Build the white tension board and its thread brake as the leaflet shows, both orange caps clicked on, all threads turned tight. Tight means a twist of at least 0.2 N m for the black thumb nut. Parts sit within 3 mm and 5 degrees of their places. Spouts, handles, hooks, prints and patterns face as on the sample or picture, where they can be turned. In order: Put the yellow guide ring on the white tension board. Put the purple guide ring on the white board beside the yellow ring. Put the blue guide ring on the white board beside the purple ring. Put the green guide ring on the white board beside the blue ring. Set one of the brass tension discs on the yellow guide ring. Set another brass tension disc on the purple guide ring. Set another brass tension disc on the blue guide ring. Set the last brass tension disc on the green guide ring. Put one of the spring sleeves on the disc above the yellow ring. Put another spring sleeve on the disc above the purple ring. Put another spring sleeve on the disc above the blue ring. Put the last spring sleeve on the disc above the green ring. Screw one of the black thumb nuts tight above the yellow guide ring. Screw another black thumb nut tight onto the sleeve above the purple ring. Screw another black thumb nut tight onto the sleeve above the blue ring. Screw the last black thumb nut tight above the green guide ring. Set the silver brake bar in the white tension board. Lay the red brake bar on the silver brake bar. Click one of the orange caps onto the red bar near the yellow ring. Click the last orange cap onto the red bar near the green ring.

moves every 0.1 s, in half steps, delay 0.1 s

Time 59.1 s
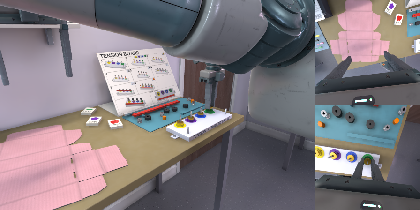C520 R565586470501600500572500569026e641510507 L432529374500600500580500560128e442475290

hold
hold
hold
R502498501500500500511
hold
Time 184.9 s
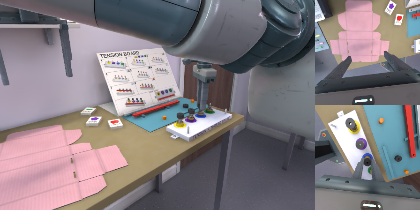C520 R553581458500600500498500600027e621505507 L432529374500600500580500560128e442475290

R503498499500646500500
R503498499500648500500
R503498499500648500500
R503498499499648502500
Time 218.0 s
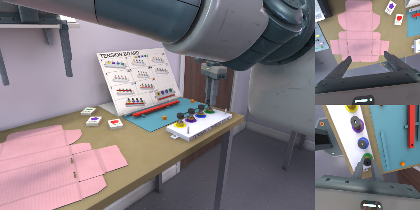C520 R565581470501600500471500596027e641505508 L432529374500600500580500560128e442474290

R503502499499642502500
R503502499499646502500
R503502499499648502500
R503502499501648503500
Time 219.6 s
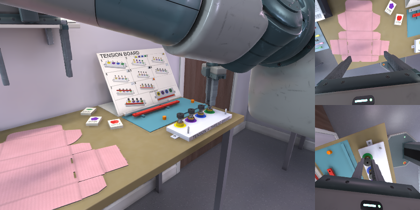C520 R565581470500600500508500400027e642515507 L432529374500600500580500560128e442475290

R503502499500648500500e497516497
R503502499500648500500
R503502499500648500500
R503502499500648500500
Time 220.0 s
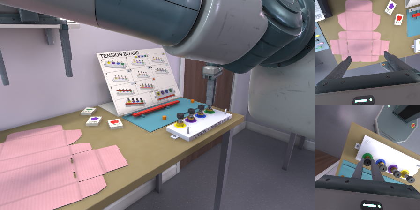C520 R565581470500600500440500420027e642517506 L432529374500600500580500560128e442475290

R503502499500648500500e495516496
R503502499500648500500
R503502499500648500500
R503502499500648500500
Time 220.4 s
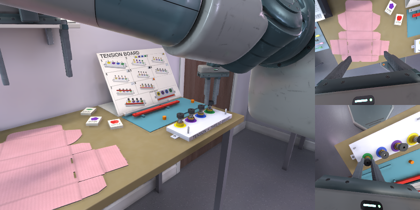C520 R565581470500600500400500502027e642520506 L432529374500600500580500560128e442475290

R503502499500642500500e497518497
R503502499500602500500
R503502499500558500500
hold
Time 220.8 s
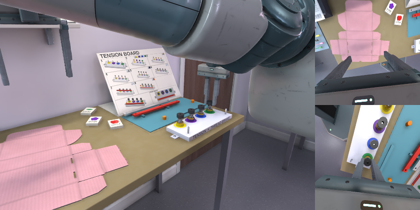C520 R565581470500600500426500567027e642522505 L432529374500600500580500560128e442475290

hold
hold
hold
R503502499500500500510
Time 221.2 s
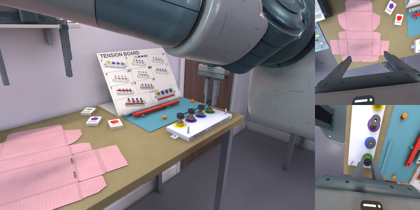C520 R565581470500600500429500571027e642522505 L432529374500600500580500560128e442475290

hold
hold
hold
R503498499500474500500
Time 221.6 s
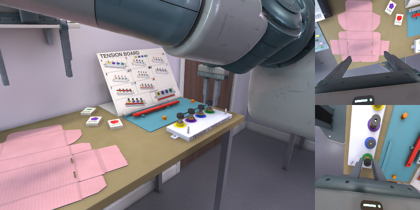C520 R565581470500600500429500571037e642522505 L432529374500600500580500560128e442475290

R503498499500430500500
R503498499500388500500
R502498501500364500500
R502498501500356500500e500480504
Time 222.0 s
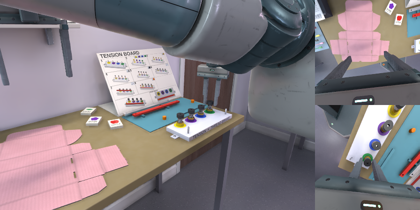C520 R565581470500600500404500528037e642521505 L432529374500600500580500560128e442475290

R502498501500354500500
R503498499500354500500
R503498499500354500500
R503498499500354500500e503484503
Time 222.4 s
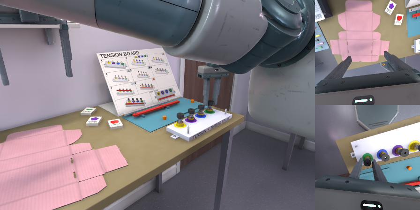C520 R565581470500600500415500448037e642518506 L432529374500600500580500560128e442475290

R502498501500354500500
R503498499500352500500
R503498499500352500500e499480504
R503498499500352500500
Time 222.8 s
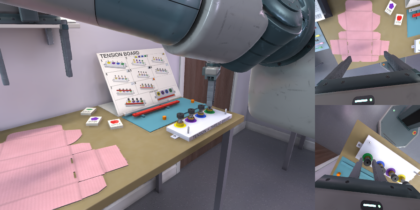C520 R565581470500600500482500402037e642516506 L432529374500600500580500560128e442475290

R502498501500354500500
R502498501500354500500
R502498501500354500500
R503498499500354500500e499486502
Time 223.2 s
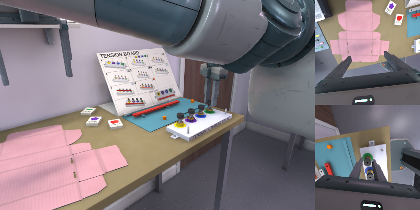C520 R565581470500600500560500420037e642513507 L432529374500600500580500560128e442475290

R503498499500352500500
R503498499500352500500
R503500499500352500500e497484501
R503498499500354500500
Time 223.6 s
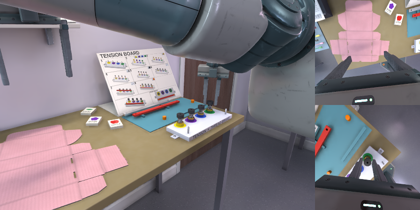C520 R565581470500600500598500481037e642511507 L432529374500600500580500560128e442475290

R503498499500354500500
R503498499500354500500
R503498499501354498500e492482503
R502498501501354498500
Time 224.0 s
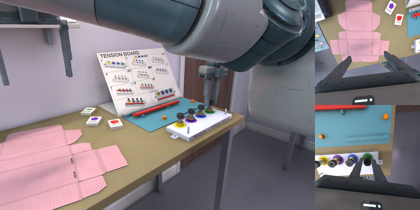C520 R565581470500600500573500568037e642508507 L432529374500600500580500560128e442474290

R503500499500352500500
R500498500500352500500
R503498499500352500500e497486501
R503498499500378500500
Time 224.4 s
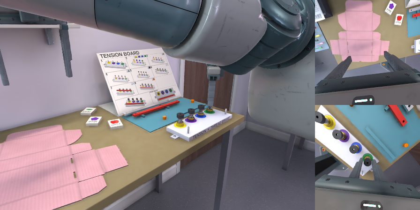C520 R565581470500600500509500600037e641507508 L432529374500600500580500560128e442475290

R503498499500424500500
R503500499500466500500
hold
R502498501500498500463
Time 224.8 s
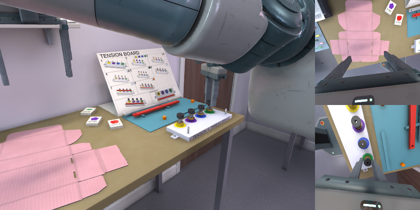C520 R565581470500600500465500594037e641505508 L432529374500600500580500560128e442475290

hold
R503498499
hold
R503498499500526500500
R503498499500570500500
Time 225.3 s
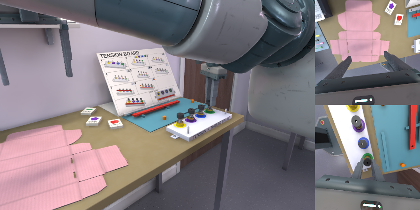C520 R565581470500600500465500594029e641505508 L432529374500600500580500560128e442475290

R503498499502612501500
R503498499502636501500e502508501
R503498499500644500500
R503498499500646500500
